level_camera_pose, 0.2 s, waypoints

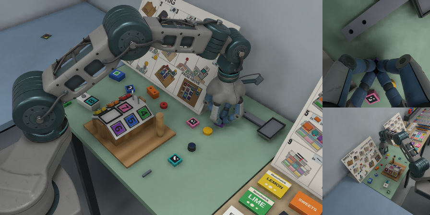R 180 721 742, 0 100 1, -58 0 -81, 11, tips 0 -15 156, 15 0 155, 0 15 156, -16 0 156. Base. Camera 747, -1 67 74, 100 1 0
R545680435500600501442500419011t500500500i500500500m500500500r500500500 B500500500

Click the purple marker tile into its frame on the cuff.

R545679435500600501442500419000t500504498i492500496m500492496r508500496
